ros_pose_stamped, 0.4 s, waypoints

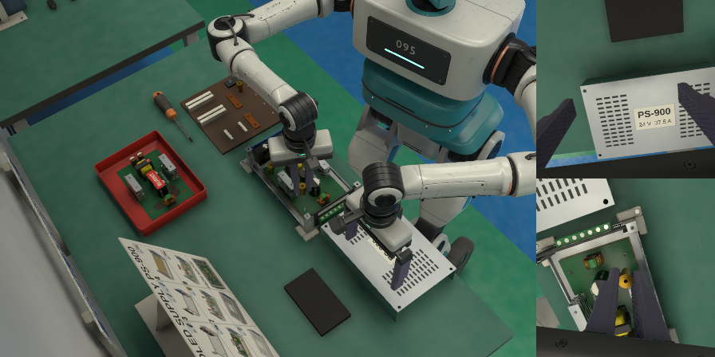R 438 -57 107, -1 -1 -100, 75 -66 0, 16. L 519 192 167, 0 0 -100, -25 -97 0, 128. Base. Camera 1035 475 1267, -40 -43 -81, -65 75 -8
right_pose: {position: {x: 0.4384, y: -0.0572, z: 0.1068}, orientation: {x: 0.912, y: 0.411, z: -0.006, w: 0.003}}
right_gripper: {position: 0.0156}
left_pose: {position: {x: 0.5187, y: 0.1918, z: 0.1675}, orientation: {x: -0.992, y: 0.126, z: 0.001, w: 0.001}}
left_gripper: {position: 0.1276}
base: {forward: 0.0000, left: 0.0000, turn_left: 0.000}

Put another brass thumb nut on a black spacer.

right_pose: {position: {x: 0.4441, y: -0.0482, z: 0.0747}, orientation: {x: 0.898, y: 0.441, z: 0.000, w: 0.000}}
right_gripper: {position: 0.0001}
left_pose: {position: {x: 0.5187, y: 0.1913, z: 0.1676}, orientation: {x: -0.992, y: 0.126, z: 0.001, w: 0.000}}
